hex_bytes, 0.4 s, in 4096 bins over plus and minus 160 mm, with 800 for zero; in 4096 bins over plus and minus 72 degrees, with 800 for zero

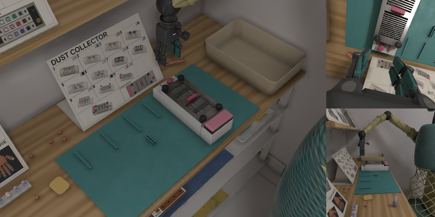R 16 931 1068, 0 100 0, -75 0 -66, 60. Base. Camera 1124, 0 76 65, 100 0 0

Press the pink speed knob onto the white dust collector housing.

done
